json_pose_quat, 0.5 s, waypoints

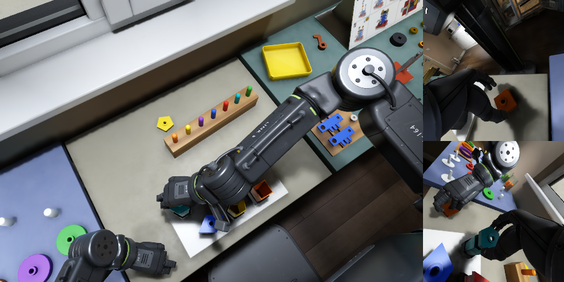R 406 158 890, 0 0 -100, 53 85 0, 42, tips 13 12 105, 20 67 105, 6 67 105, -8 36 47, -18 35 43. L 326 284 802, 0 0 -100, 70 71 0, 54, tips 13 -6 104, 20 -73 105, 5 -73 105, -9 -34 55, -18 -33 50. Base. Camera 300 172 1535, 29 -24 -93, -54 -84 5
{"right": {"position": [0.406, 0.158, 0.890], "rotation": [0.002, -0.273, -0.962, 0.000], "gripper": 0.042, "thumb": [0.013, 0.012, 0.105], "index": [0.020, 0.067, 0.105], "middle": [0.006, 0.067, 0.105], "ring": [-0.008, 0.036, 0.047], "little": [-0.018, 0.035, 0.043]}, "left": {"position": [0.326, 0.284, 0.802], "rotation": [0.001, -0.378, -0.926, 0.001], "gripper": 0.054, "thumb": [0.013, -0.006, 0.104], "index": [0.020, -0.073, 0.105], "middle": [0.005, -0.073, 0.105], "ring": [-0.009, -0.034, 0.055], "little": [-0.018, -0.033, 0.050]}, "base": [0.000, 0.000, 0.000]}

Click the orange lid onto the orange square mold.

{"right": {"position": [0.406, 0.158, 0.859], "rotation": [-0.004, -0.266, -0.964, 0.000], "gripper": 0.026, "thumb": [0.018, 0.055, 0.088], "index": [0.018, 0.045, 0.100], "middle": [0.004, 0.045, 0.097], "ring": [-0.009, 0.036, 0.047], "little": [-0.017, 0.034, 0.043]}, "left": {"position": [0.328, 0.285, 0.774], "gripper": 0.027, "thumb": [0.013, -0.014, 0.104], "index": [0.020, -0.062, 0.105], "middle": [0.005, -0.062, 0.105], "little": [-0.018, -0.033, 0.049]}}
